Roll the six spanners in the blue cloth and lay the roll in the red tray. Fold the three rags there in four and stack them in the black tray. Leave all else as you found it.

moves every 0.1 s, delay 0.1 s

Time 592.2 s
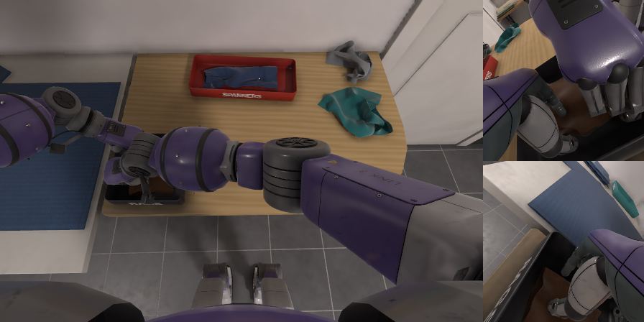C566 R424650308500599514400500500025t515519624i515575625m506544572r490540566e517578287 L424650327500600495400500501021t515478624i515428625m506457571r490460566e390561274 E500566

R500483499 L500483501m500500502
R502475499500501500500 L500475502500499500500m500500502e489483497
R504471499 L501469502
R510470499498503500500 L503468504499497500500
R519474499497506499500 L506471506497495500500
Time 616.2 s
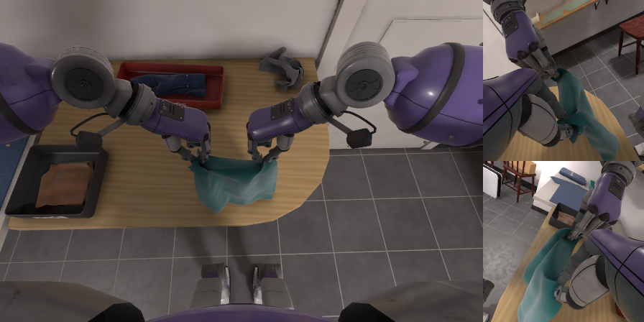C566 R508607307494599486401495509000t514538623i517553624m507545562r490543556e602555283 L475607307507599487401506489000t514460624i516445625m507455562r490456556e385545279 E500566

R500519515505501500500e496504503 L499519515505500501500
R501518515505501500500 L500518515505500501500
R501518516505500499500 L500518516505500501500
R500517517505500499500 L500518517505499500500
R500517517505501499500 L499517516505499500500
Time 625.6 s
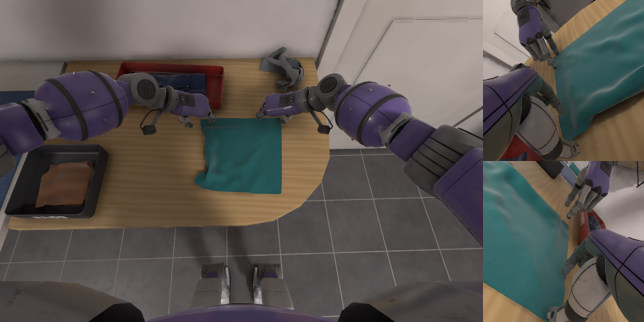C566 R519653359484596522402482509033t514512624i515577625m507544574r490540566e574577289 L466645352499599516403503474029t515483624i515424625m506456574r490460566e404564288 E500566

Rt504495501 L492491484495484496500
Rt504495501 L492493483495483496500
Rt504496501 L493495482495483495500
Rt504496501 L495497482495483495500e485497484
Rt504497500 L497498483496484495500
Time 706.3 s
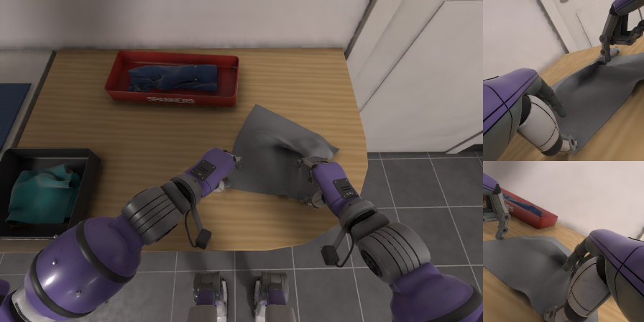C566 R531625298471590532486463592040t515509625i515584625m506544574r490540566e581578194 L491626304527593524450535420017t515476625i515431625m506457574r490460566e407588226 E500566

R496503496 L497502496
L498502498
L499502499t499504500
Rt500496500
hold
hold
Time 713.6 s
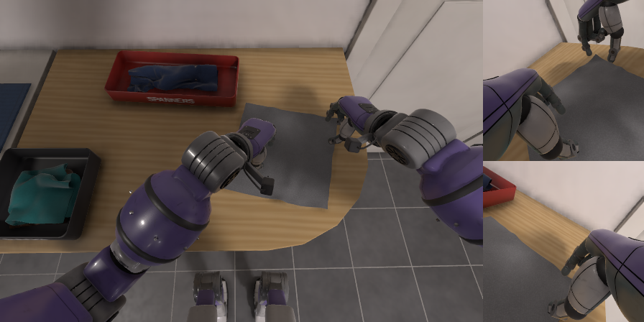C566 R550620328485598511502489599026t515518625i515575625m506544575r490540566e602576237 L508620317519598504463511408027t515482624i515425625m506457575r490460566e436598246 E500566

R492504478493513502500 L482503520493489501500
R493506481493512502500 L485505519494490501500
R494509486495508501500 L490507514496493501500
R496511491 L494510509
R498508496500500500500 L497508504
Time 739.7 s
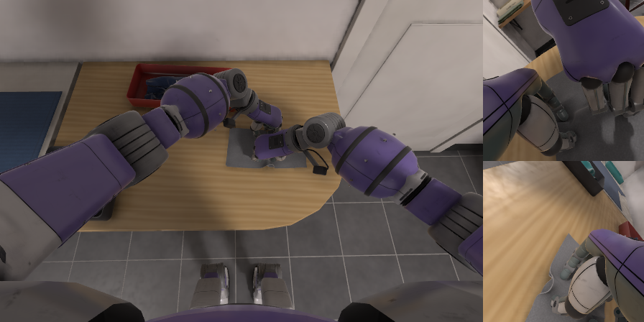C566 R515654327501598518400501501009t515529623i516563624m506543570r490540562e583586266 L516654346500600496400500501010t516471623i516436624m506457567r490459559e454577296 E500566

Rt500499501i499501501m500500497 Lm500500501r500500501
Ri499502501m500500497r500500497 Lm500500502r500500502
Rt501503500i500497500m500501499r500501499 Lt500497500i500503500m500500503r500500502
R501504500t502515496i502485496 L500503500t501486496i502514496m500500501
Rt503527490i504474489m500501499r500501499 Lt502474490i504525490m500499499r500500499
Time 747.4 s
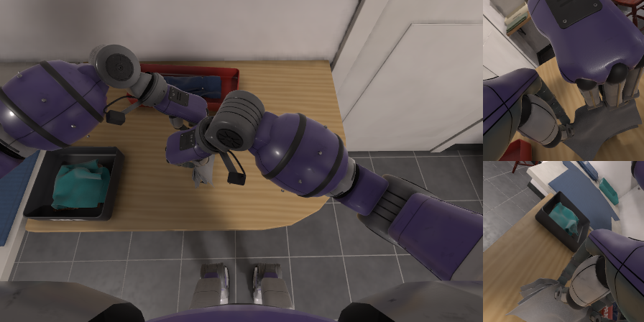C566 R466621307500599515400500500000t513538624i516553624m506545563r490543556e557591275 L466621327500600497400500500000t516461623i516446624m507455563r489457556e397570275 E500566

R483501494 L483501495
R488500496 L488500497
L494500498
hold
hold
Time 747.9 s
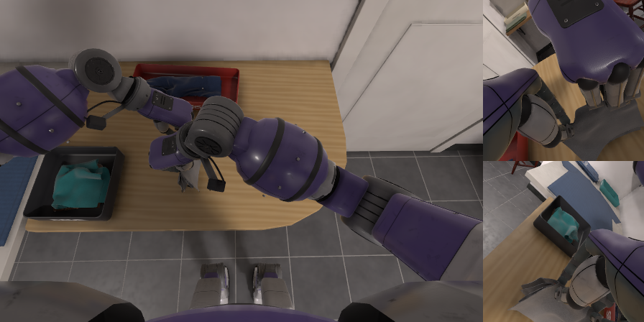C566 R462622306500599515400500500000t513538624i517553624m506545563r490543556e552592275 L462622325500600497400500500000t516461623i516446624m507455563r489457556e394568272 E500566

hold
hold
hold
hold
hold
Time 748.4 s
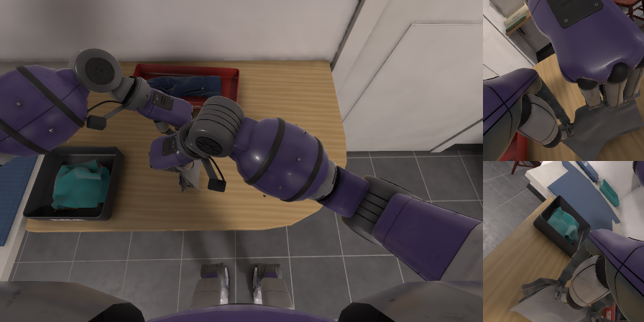C566 R462622306500599515400500500000t513538624i517553624m506545563r490543556e553592275 L462622325500600497400500500000t516461623i516446624m507455563r489457556e394568272 E500566

hold
hold
hold
hold
hold
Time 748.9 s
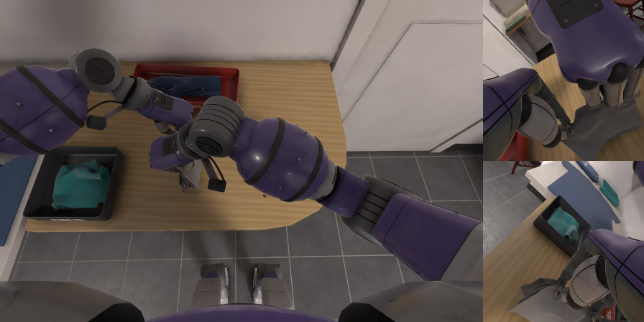C566 R462622306500599515400500500000t513538624i517553624m506545563r490543556e553592275 L462622325500600497400500500000t516461623i516446624m507455563r489457556e394568272 E500566

hold
hold
hold
hold
B500502500
B499506500
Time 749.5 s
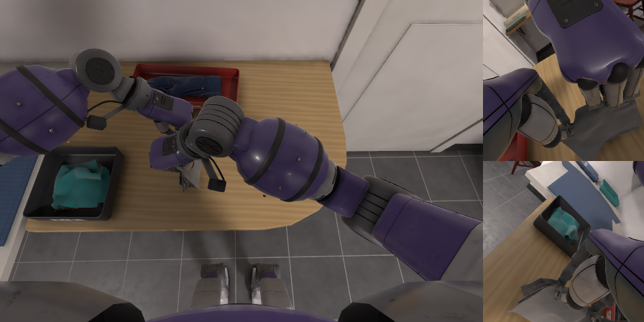C566 R462622306500599515400500500000t513538624i517553624m506545563r490543556e552592275 L462622325500600497400500500000t516461623i516446624m507455563r489457556e394568272 E500566

B497512500
B496517500
R498500499 B494523500
B493528499
B493531499
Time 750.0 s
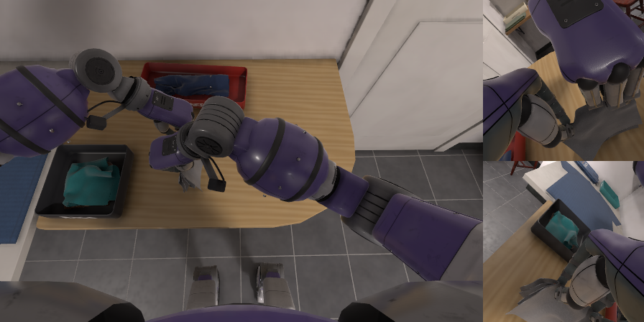C566 R462622306500599515400500500000t513538624i517553624m506545563r490543556e554592276 L462622325500600497400500500000t516461623i516446624m507455563r489457556e395568273 E500566

B493533500
B492536500
B491537499
B491536499
B492535500
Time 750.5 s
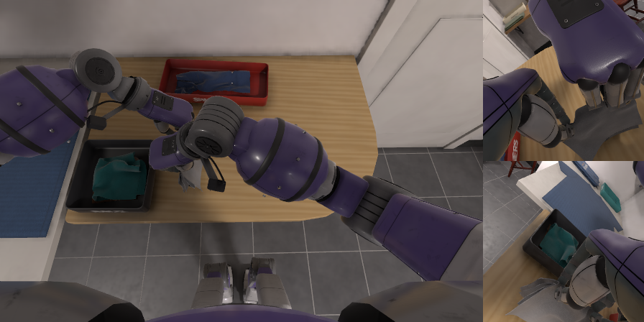C566 R462622306500599515400500500000t513538624i517553624m506545563r490543556e553592275 L462622325500600497400500500000t516461623i516446624m507455563r489457556e394568272 E500566

B492534500
B493532499
B494527499
B495522500
B496517500
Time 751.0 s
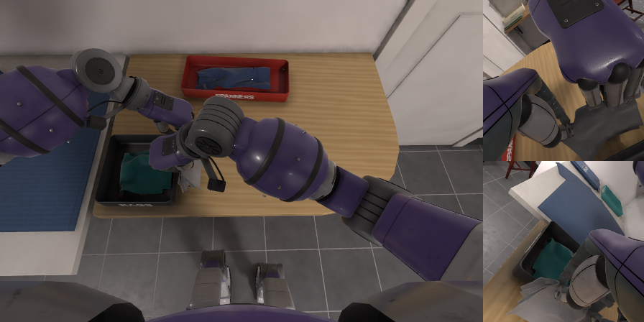C566 R462622306500599515400500500000t513538624i517553624m506545563r490543556e553592275 L462622325500600497400500500000t516461623i516446624m507455563r489457556e394568272 E500566

B497512500
B498506500
hold
hold
hold
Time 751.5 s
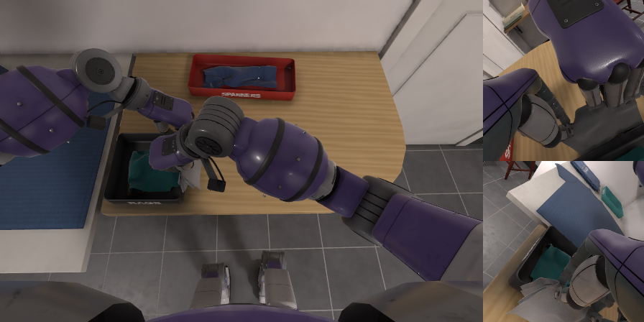C566 R462622306500599515400500500000t513538624i517553624m506545563r490543556e552592275 L462622325500600497400500500000t516461623i516446624m507455563r489457556e393568272 E500566

hold
hold
hold
hold
hold
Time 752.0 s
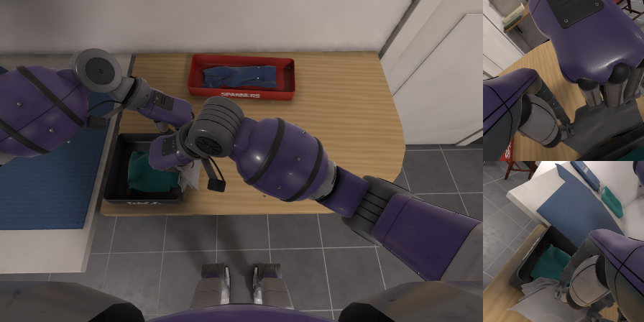C566 R462622306500599515400500500000t513538624i517553624m506545563r490543556e552592275 L462622325500600497400500500000t516461623i516446624m507455563r489457556e394568272 E500566

hold
hold
hold
hold
hold
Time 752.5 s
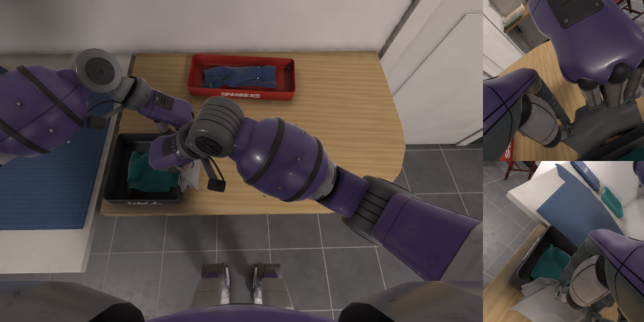C566 R462622306500599515400500500000t513538624i517553624m506545563r490543556e552592275 L462622325500600497400500500000t516461623i516446624m507455563r489457556e394568272 E500566

hold
hold
hold
hold
hold
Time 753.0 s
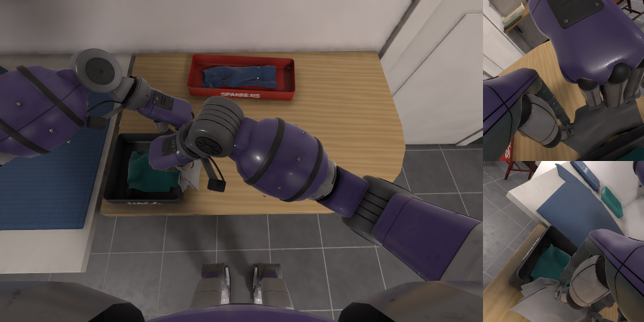C566 R462622306500599515400500500000t513538624i517553624m506545563r490543556e552592275 L462622325500600497400500500000t516461623i516446624m507455563r489457556e394568272 E500566

hold
hold
hold
hold
hold
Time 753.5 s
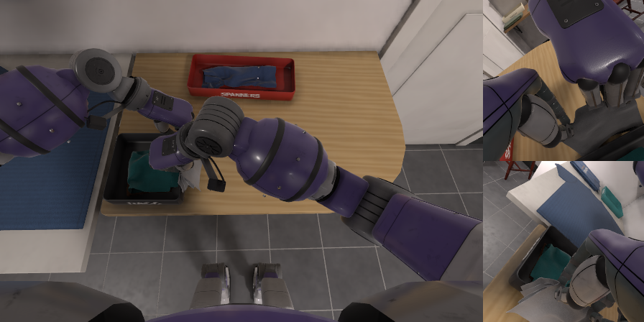C566 R462622306500599515400500500000t513538624i517553624m506545563r490543556e552592275 L462622325500600497400500500000t516461623i516446624m507455563r489457556e394568272 E500566

hold
R497501500 L497501500
R493502500 L492503500
R487504501 L487504501
R484505501 L484505502
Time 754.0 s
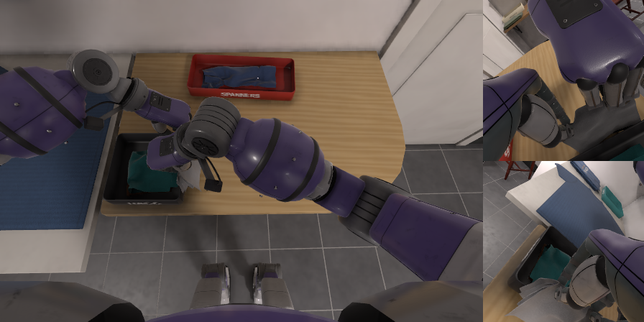C566 R459623306500599515400500500000t513538624i517553624m506545563r490543556e550592276 L459623325500600497400500500000t516461623i516446624m507455563r489457556e393567271 E500566

R483506501 L483506502
R483506500 L484506501
R484506500 L484506500
R483506501 L483506501
R483506501 L483507502
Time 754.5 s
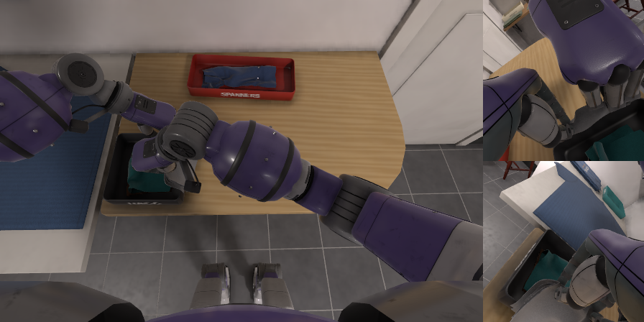C566 R450626307500599515400500500000t513538624i517553624m506545563r490543556e542592276 L450626326500600497400500500000t516461623i516446624m507455563r489457556e390566269 E500566

R484506501501500500500 L483507501
R484506501 L484506501
R483506500e487496505 L483506501
R483506500e490492511 L483507500
R483506500e491490514 L483507500
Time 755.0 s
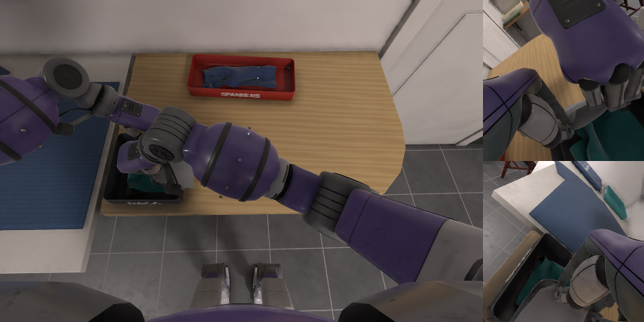C566 R441630307500599516400500500000t513538624i517553624m506545563r490543556e535590279 L441630327500600497400500500000t516461623i516446624m507455563r489457556e389565267 E500566

R484507501e490490513 L483507501
R484507500e490491512 L484507500
R484508500e489490511 L484508500
R485509500e489490510 L485509500
R486510500e489490510 L486511500
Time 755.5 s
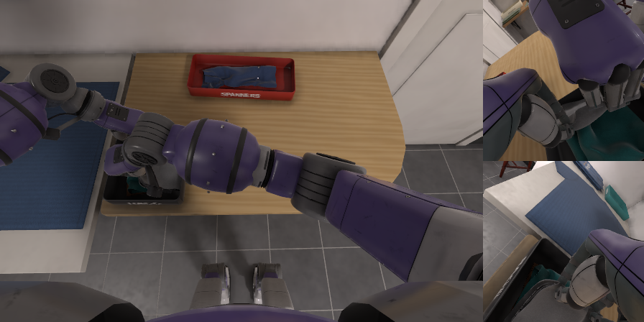C566 R433633308500599516400500500000t513538624i517553624m506545563r490543556e529584285 L433633327500600497400500500000t516461623i516446624m507455563r489457556e388565265 E500566

R487512500e489490509 L487513500
R488512500e489490507 L488512501
R488513500e488490506 L488513501
R489514500e487491504 L489514501
R490514500e487495500 L490514501
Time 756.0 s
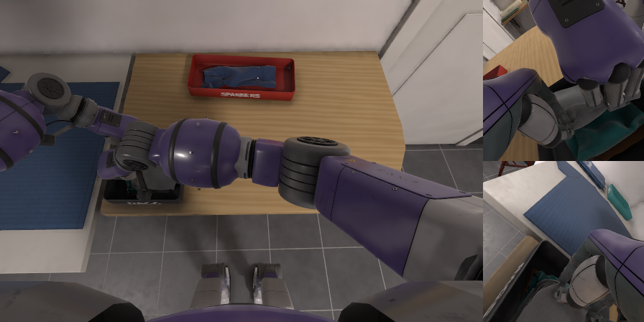C566 R426641308500599516400500500000t513538624i517553624m506545563r490543556e522579289 L426641327500600496400500500000t516461623i516446624m507455563r489457556e389567266 E500566

R492511501 L492511501
R495509500 L495509500
R498504500 L498504500
L499502500
hold
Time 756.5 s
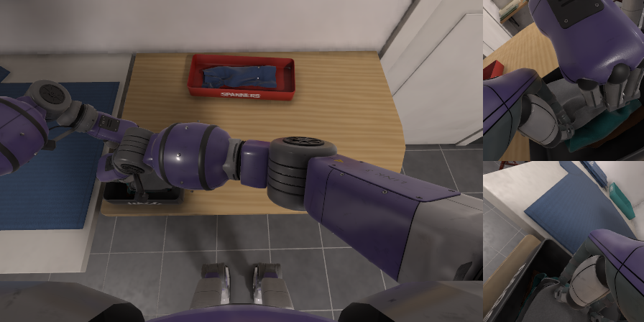C566 R424644308500599516400500500000t513538624i517553624m506545563r490543556e519579287 L424644327500600497400500500000t516461623i516446624m507455563r489457556e390568266 E500566

hold
R499500500i502487495 L499500500t501485495i503513495
R498500500t503508497i501495497m500500502r500500502 L498500500t500493497i501506497m500500502r501501502
R497500500t502493500i499510500m500499503r500499505 L497500500t499507500i499492500m500501503r501501505
R497500500t502483501i499520501m500499509r500499505 Lt499516501i498483501m499501509r501502508
R497500500t502481501i499520501m500499505r500498507 L498500501t499518501i498482501m499501505r500502507
R498500500t500488501i499512501r500499505 L497500501t499511501i499489501m500500503r500501505
